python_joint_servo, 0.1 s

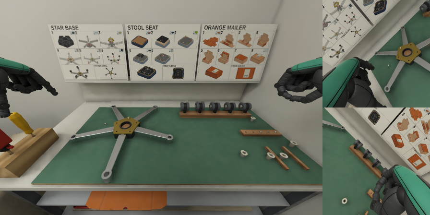R joints 115 87 -67 113 95 -86 16, 459 -358 285, -1 0 -100, 98 20 0, 0, tips 17 39 107, 19 50 107, 6 44 68, -10 41 60, -21 40 55. L joints 134 88 -87 113 96 -86 16, 457 363 285, 0 -1 -100, -98 20 0, 72, tips 15 12 123, 15 -105 124, 6 -44 75, -10 -40 68, -22 -38 65. Torso joints 171. Base. Head 0 20. Camera 192 0 434, 84 0 -54, 0 -100 0
right.servo_j([2.002, 1.524, -1.167, 1.980, 1.660, -1.510, 0.286])
right.gripper.move(0.000)
right.move_thumb(0.017, 0.039, 0.107)
right.move_index(0.019, 0.050, 0.107)
right.move_middle(0.006, 0.044, 0.068)
right.move_ring(-0.010, 0.041, 0.060)
right.move_little(-0.021, 0.040, 0.055)
left.servo_j([2.346, 1.539, -1.517, 1.977, 1.673, -1.497, 0.279])
left.gripper.move(0.072)
left.move_thumb(0.015, 0.012, 0.123)
left.move_index(0.015, -0.105, 0.124)
left.move_middle(0.006, -0.044, 0.075)
left.move_ring(-0.010, -0.040, 0.068)
left.move_little(-0.022, -0.038, 0.065)
torso.move(0.171)
base.move(0.000, 0.000, 0.000)
head.move(0.001, 0.352)

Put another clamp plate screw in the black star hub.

right.move_thumb(0.017, 0.041, 0.105)
right.move_index(0.019, 0.050, 0.106)
right.move_little(-0.022, 0.040, 0.055)
left.servo_j([2.344, 1.539, -1.518, 1.976, 1.672, -1.494, 0.278])
left.gripper.move(0.071)
left.move_index(0.015, -0.102, 0.125)
left.move_ring(-0.010, -0.040, 0.067)
left.move_little(-0.021, -0.039, 0.061)
